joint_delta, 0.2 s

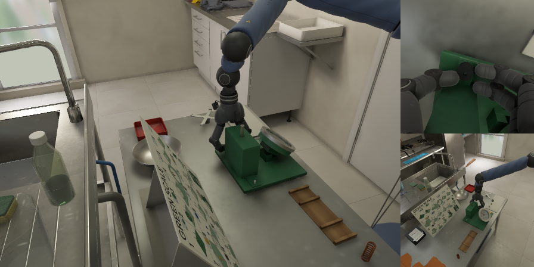R joints 113 47 -125 97 -66 18 -56, 798 -354 27, 0 12 -99, -97 -25 -3, 22, tips 0 -24 159, 15 21 160, -15 20 160. Torso joints 569. Base. Camera 1149 415 650, -25 -80 -55, -95 32 -3

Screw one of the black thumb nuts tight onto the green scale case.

R501513495485494506473497t500502499i500500500m500500501 B500500501
